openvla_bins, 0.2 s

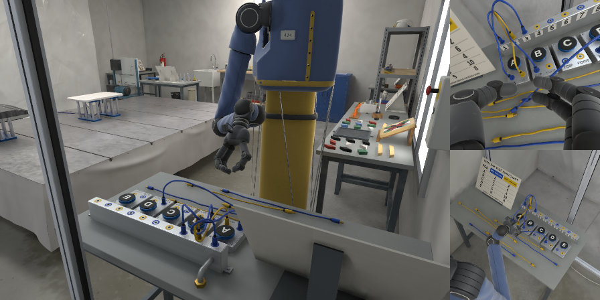R 17 78 1046, -22 91 -35, -68 11 73, 24, tips 0 -24 159, 15 23 160, -15 23 160. Base. Camera 605, 0 -94 -34

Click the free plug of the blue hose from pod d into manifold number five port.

141 130 124 135 140 121 41 128 128 128 128 128 128 128 128 128 128 128 128
